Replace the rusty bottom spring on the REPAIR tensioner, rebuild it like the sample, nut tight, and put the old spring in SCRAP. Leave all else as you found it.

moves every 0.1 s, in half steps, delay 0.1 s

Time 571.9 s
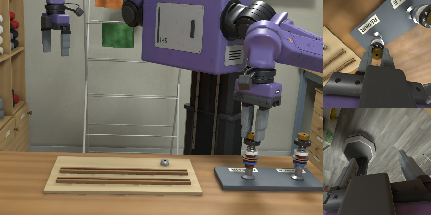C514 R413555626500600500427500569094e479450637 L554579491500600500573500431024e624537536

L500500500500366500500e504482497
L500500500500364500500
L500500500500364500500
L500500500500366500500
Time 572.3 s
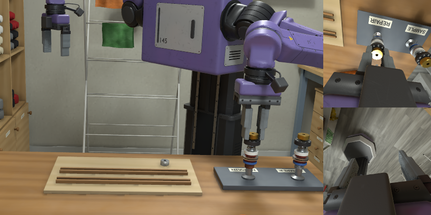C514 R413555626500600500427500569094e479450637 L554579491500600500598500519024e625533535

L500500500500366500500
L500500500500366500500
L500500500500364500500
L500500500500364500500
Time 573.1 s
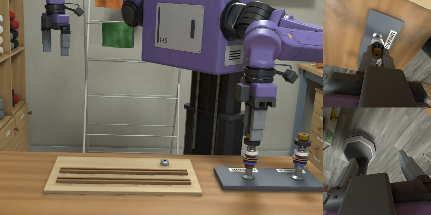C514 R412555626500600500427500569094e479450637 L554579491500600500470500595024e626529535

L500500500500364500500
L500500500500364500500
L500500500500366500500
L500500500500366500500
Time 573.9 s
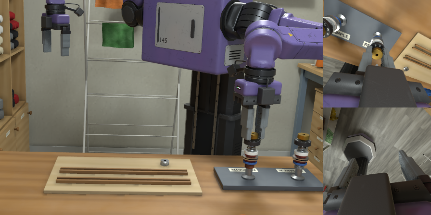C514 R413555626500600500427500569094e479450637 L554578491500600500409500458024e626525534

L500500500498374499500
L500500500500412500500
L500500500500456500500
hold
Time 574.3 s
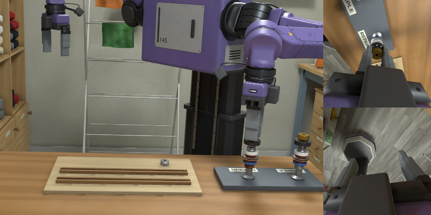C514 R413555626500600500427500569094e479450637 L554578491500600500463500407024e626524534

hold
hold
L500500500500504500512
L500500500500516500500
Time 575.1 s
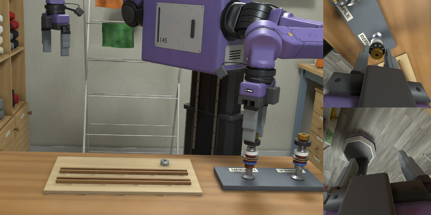C514 R413555626500600500427500569094e479450637 L554578491500600500434500425036e626524534

L499500502500634500500
L499500502500634500500
L500500500500634500500
L500500500500634500500
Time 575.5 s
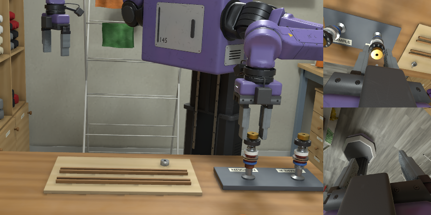C514 R413555626500600500427500569094e479449637 L554578491500600500400500499036e626526534

L500500500500634500500
L500500500500634500500
L500500500500634500500
L502500501500634500500
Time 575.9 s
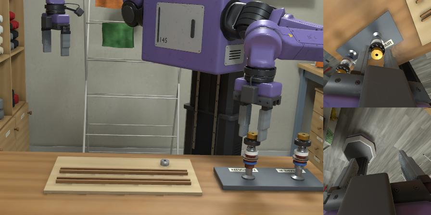C514 R413555626500600500427500569094e479449637 L554578491500600500432500574036e626527535

L500500500500632500500
L500500500500632500500e499516502
L500498500500634500500
L500500500500634500500
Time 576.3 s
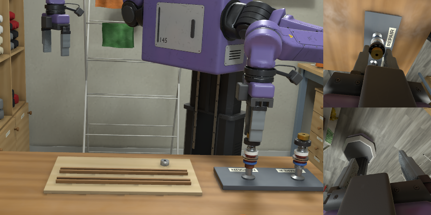C514 R413555626500600500427500569094e479450637 L554578491500600500509500600036e626529535

L499500502500634500500
L500500500500634500500
L500500500500634500500
L500500500500634500500e498522504
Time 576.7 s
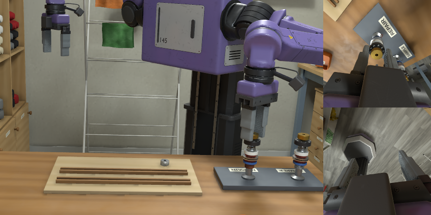C514 R413555626500600500427500569094e479450637 L554578491500600500580500559036e626531535

L500500500500634500500
L500500500499634502500
L500500500500634500500
L500500500500632500500
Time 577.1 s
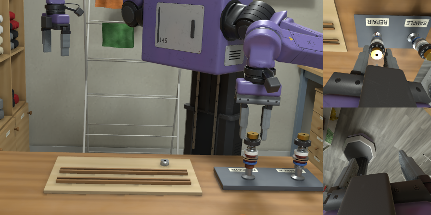C514 R413555626500600500427500569094e479450637 L554578491500600500600500490036e625535535

L500498500500634500500e495522502
L500500500500626500500
L500500500500588500500
hold
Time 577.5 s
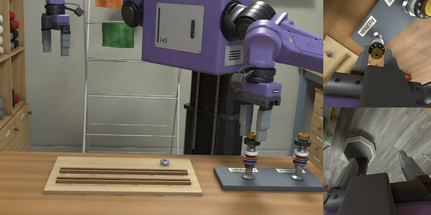C514 R413555626500600500427500569094e479450637 L554578491500600500553500415036e624538536

hold
hold
hold
L499500502500500500464
hold
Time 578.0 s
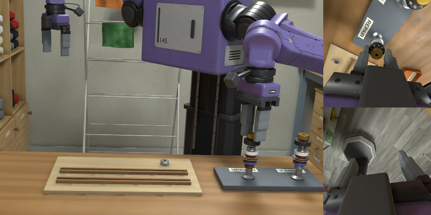C514 R413555626500600500427500569094e479450637 L554578491500600500544500410036e624539536

hold
hold
L500500500500474500500
L500500500500430500500e504490500
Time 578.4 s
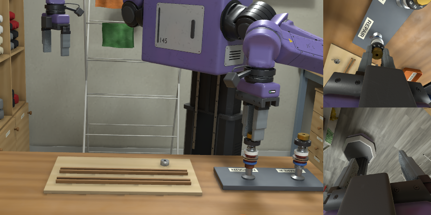C514 R413555626500600500427500569094e479450637 L554578491500600500545500411024e624539536

L500500500500390500500
L500500500500370500500
L500500500500366500500
L500500500500366500500e504486500
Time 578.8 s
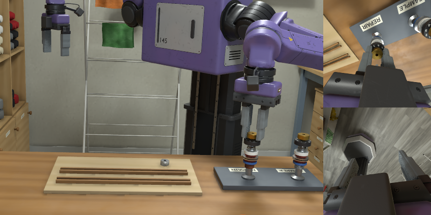C514 R413555626500600500427500569094e479450637 L554578491500600500590500457024e625536535

L500500500500366500500
L500500500500366500500
L500500500500364500500
L500500500500364500500
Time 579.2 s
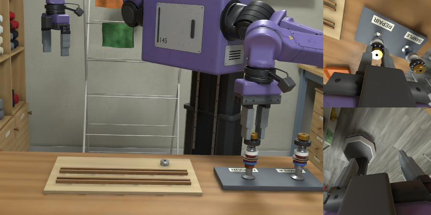C514 R413555626500600500427500569094e479450637 L554578491500600500592500539024e625533535

L500500500500366500500
L500500500500366500500
L500500500500366500500
L500500500500364500500e502496501
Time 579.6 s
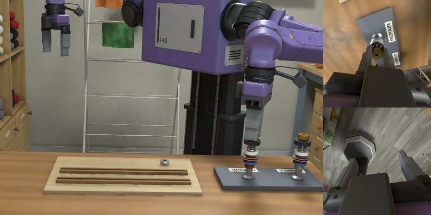C514 R413555626500600500427500569094e479450637 L554578491500600500532500595024e626530535

L500500500500364500500
L502500501500366500500
L502500501500366500500
L502500501500366500500
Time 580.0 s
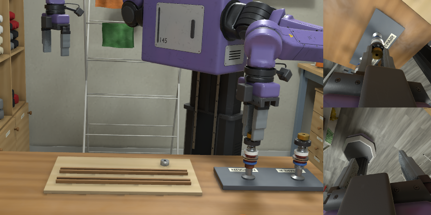C514 R412555626500600500427500569094e479450637 L554578491500600500450500587024e626529535

L500500500500364500500
L500500500500364500500
L500500500500364500500
L500500500500366500500
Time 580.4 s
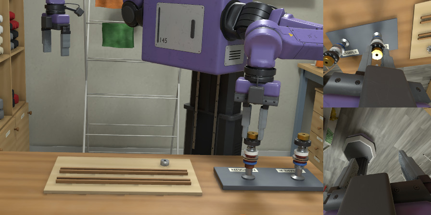C514 R413555626500600500427500569094e479450637 L554578491500600500402500520024e626527535

L500500500500366500500
L500500500500366500500
L500500500500364500500
L500500500500364500500
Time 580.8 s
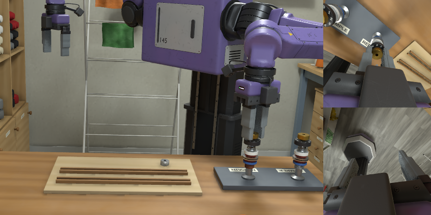C514 R413555626500600500427500569094e479450637 L554578491500600500420500440024e626525534

L500500500500390500500
L500500500500436500500
hold
hold
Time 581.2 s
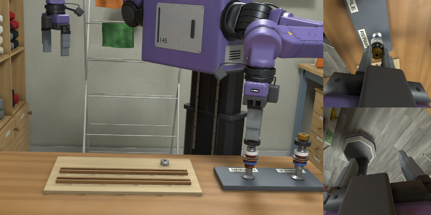C514 R413555626500600500427500569094e479450637 L554578491500600500467500406024e626524534

hold
L500500500500504500512
L500500500500516500500
L500500500500554500500
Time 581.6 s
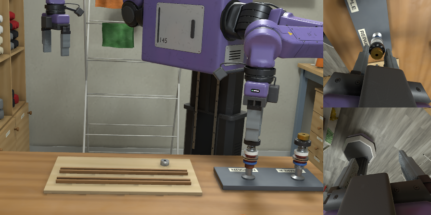C514 R413555626500600500427500569094e479450637 L554578491500600500466500406036e626524534

L499500502500594500500
L499500502500622500500e499514502
L499500502500632500500
L500498500500634500500
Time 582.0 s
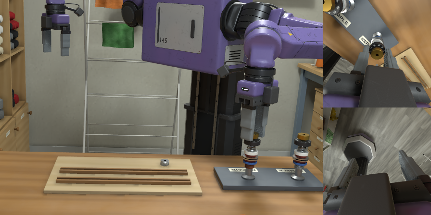C514 R413555626500600500427500569094e479450637 L554578492500600500420500439036e626525534

L502500501500634500500
L500500500501634498500
L500500500501634498500
L500500500500634500500
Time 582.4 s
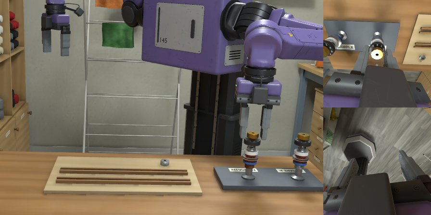C514 R413555626500600500427500569094e479450637 L554578492500600500400500509036e626527535

L500500500500634500500
L500500500500634500500
L500500500500634500500
L500500500500634500500
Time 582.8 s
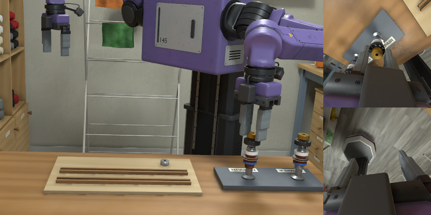C514 R413555626500600500427500569094e479450637 L554578491500600500449500586036e626528535

L500500500500634500500e499514502
L500500500500634500500
L500500500500634500500
L500498500500634500500
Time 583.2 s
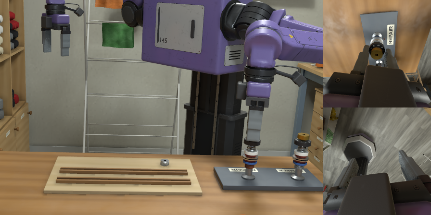C514 R413555626500600500427500569094e479450637 L554578491500600500530500595036e626530535

L500500500500634500500
L500500500500634500500e497516501
L500500500500632500500
L500500500500632500500
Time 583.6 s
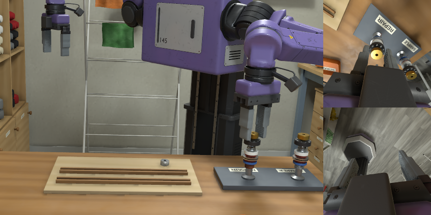C514 R413555626500600500427500569094e479450637 L554578491500600501591500541036e626531535

L500500500498634499500e496520503
L499500502500634500500
L500498500500634500500
L500500500500634500500e494526504
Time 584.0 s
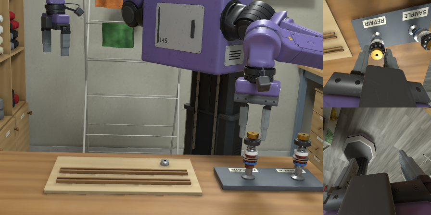C514 R413555626500600500427500569094e479450637 L554578492500600500592500460036e625535535

L500500500500626500500
L499500502500588500500
hold
hold
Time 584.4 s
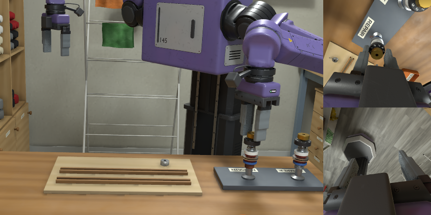C514 R413555626500600500427500569094e479450637 L554578492501600500546500411036e624539536

L500500500
hold
L500500500500500500464
hold
hold
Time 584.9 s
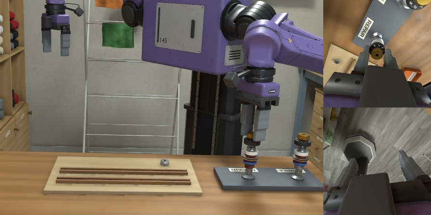C514 R413555626500600500427500569094e479450637 L554578491501600500544499410024e624539536

hold
L500500500502492501500
L500500500502452501500
L500500500500408500500
L500500500500378500500e507482499
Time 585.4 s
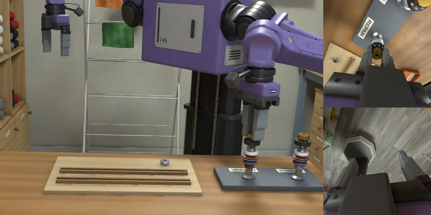C514 R413555626500600500427500569094e479450637 L554578491500600500552500414024e624538535

L500500500499368502500
L500500500499366502500
L500500500500364500500
L500498500500364500500
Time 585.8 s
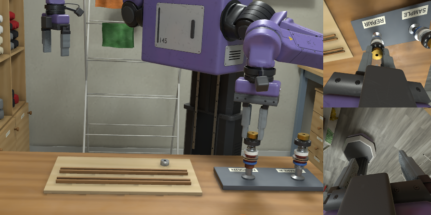C514 R413555626500600500427500569094e479450637 L554578491500600500597500476024e625534535

L500498500500364500500
L500500500500366500500e504494502
L500500500500366500500
L500500500500366500500
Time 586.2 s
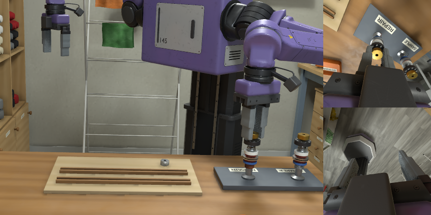C514 R412555626500600500427500569094e479450637 L554578491500600500582500558024e626531535

L500500500500366500500
L502500501500366500500
L502500501500364500500
L502500501500364500500
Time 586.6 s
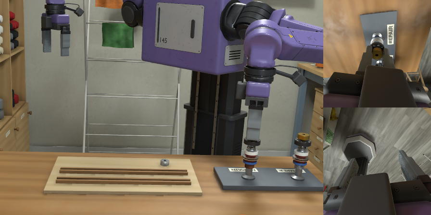C514 R412555626500600500427500569094e479450637 L554578491500600500512500599024e626529535

L502500501500364500500
L502500501500366500500
L502500501500366500500
L501500503500366500500
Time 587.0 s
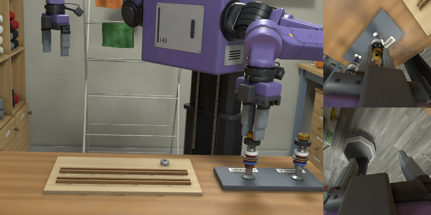C514 R412555626500600500427500569094e479450637 L554578491500600500441500581024e626527535

L501500503500364500500
L501500503500364500500
L501500503500366500500
L499500502500366500500e500502500
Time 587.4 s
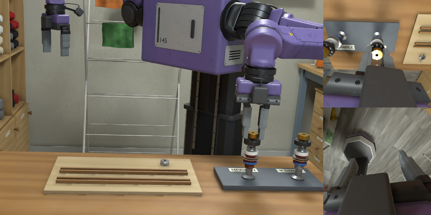C514 R412555626500600500427500569094e479450637 L554578491500600500400500499024e626526535

L499500502500366500500
L499500502500364500500
L501500503500372500500
L499500502500412500500
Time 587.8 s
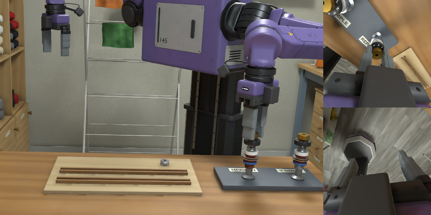C514 R413555626500600500427500569094e479450637 L554578491500600500434500425024e626525534

L499500502500458500500
hold
hold
hold
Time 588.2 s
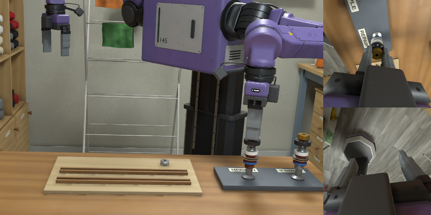C514 R413555626500600500427500569094e479450637 L554578491500600500468500405024e626525534

L499500502500504500512
L499500502500516500500
L500498500500556500500
L500498500500596500500
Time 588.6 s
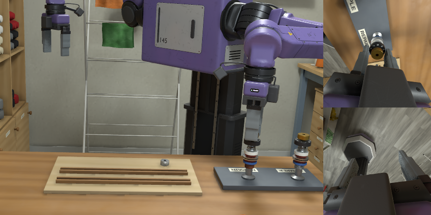C514 R413555626500600500427500569094e479450637 L554578492500600500462500407036e626525534

L500500500500624500500
L500500500500634500500
L500500500500636500500
L500500500500636500500
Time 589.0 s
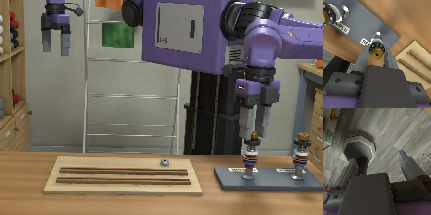C514 R413555626500600500427500569094e479450637 L554578492500600500409500459036e626525535

L500500500500634500500
L500500500500634500500
L500500500500636500500
L502500501500636500500
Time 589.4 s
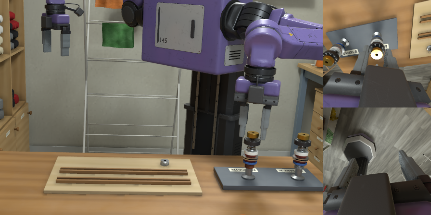C514 R413555626500600500427500569094e479450637 L554578492500600500409500541036e626526535

L500498500500636500500e499516502
L500500500498634499500
L500500500498636499500
L500500500500636500500
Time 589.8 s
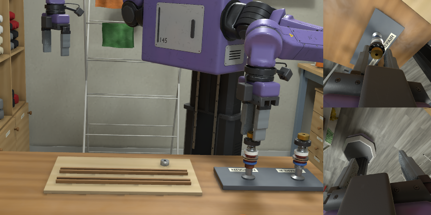C514 R413555626500600500427500569094e479450637 L554578491500600500470500595036e626529535

L500500500501636498500
L500500500500634500500
L500500500500634500500
L500500500500636500500
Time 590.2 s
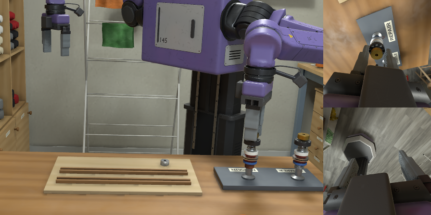C514 R413555626500600500427500569094e479450637 L554578491500600500552500585036e626530535

L500500500500636500500e497518501
L500500500500636500500
L500498500500634500500
L500498500500628500500
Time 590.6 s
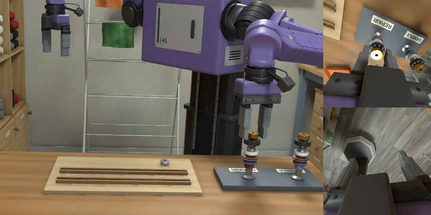C514 R413555626500600500427500569094e479450637 L554578492500600500596500527036e625533535

L500500500500588500500
L500500500499544502500
hold
hold
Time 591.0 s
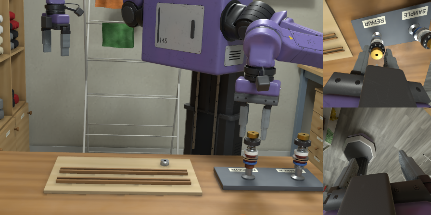C514 R412555626500600500427500569094e479450637 L554578491500600500595500468036e625534535

hold
L500500500500498500464
hold
hold
